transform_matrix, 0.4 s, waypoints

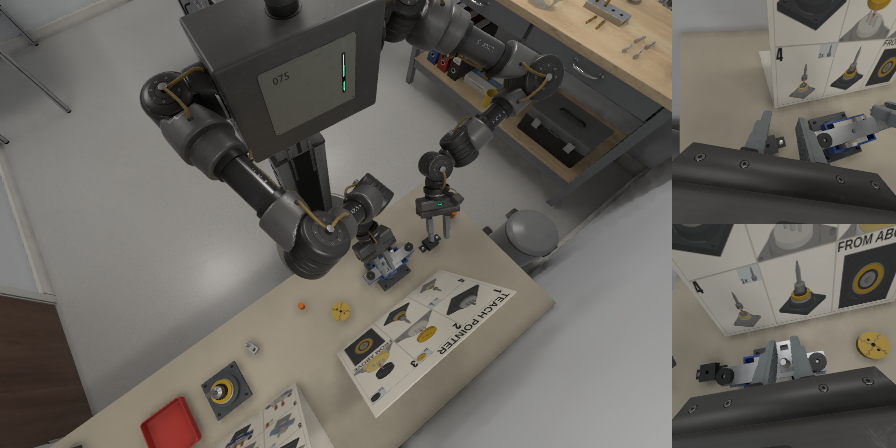R 477 4 965, 68 8 -73, 11 -99 0, 19. L 476 187 977, 67 -24 -70, -34 -94 0, 35. Base. Camera 617 -207 1837, -36 17 -92, 52 86 -4
right matrix: 0.723 0.111 0.682 0.477 0.081 -0.994 0.076 0.004 0.686 0.000 -0.727 0.965; gripper: 0.019
left matrix: 0.662 -0.340 0.668 0.476 -0.240 -0.940 -0.241 0.187 0.710 -0.001 -0.704 0.977; gripper: 0.035
base: 0.000 0.000 0.000

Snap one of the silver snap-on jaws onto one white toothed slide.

right matrix: 0.724 0.102 0.683 0.474 0.075 -0.995 0.070 0.014 0.686 0.000 -0.727 0.955; gripper: 0.000
left matrix: 0.663 -0.340 0.667 0.477 -0.241 -0.940 -0.240 0.186 0.709 -0.002 -0.705 0.977
